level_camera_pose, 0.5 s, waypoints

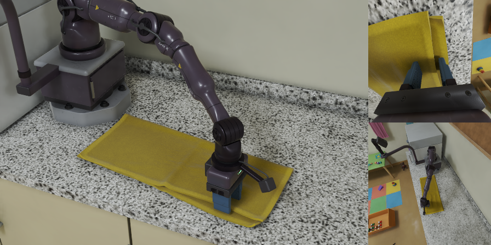R 89 728 779, 3 100 -2, -52 0 -85, 40. Camera 750, -1 56 83, 100 1 0
R522682445503600498448500415040

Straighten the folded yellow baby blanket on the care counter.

R522682445503600498448500415014
